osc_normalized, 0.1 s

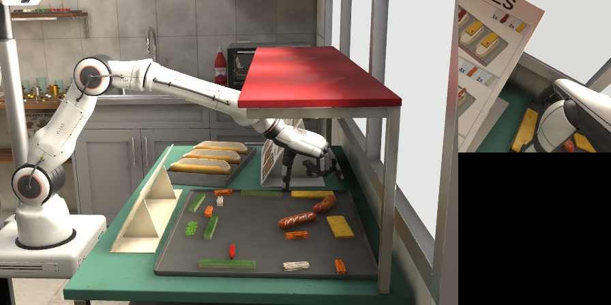R 833 46 49, 16 17 -97, 99 0 16, 94, tips 21 -12 176, 21 144 177, 9 62 105, -14 57 94, -30 56 84. Base. Camera 720 -1406 540, -8 96 -27, 100 8 -2

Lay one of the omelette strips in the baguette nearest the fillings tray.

[0.009, -0.003, -0.036, -0.011, 0.060, 0.000, -0.36, 0.000, 0.000, 0.000, 0.000, 0.000, 0.000, 0.000, 0.000, 0.000, 0.000, 0.000, 0.000, 0.000, 0.000, 0.000, 0.000, 0.000, 0.000]
